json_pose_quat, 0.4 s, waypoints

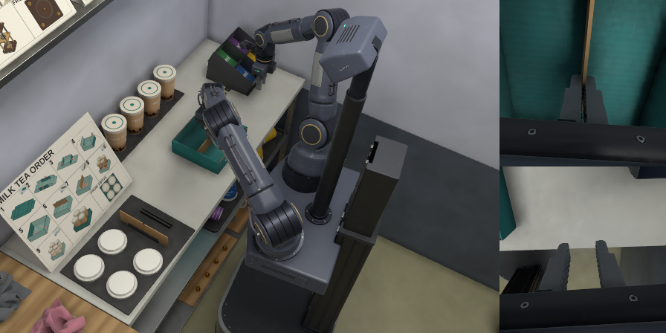R 340 -437 167, 0 -1 -100, -6 -100 1, 27. L 442 -206 49, 1 0 -100, -99 13 0, 2. Base. Camera -65 1069 1564, 16 -61 -77, -93 -36 9
{"right": {"position": [0.340, -0.437, 0.167], "rotation": [0.005, 0.999, -0.032, -0.002], "gripper": 0.027}, "left": {"position": [0.442, -0.206, 0.049], "rotation": [0.002, -0.659, 0.752, -0.001], "gripper": 0.002}, "base": [0.000, 0.000, 0.000]}

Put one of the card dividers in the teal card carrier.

{"left": {"position": [0.442, -0.206, 0.048], "rotation": [0.003, -0.659, 0.752, -0.001], "gripper": 0.021}}
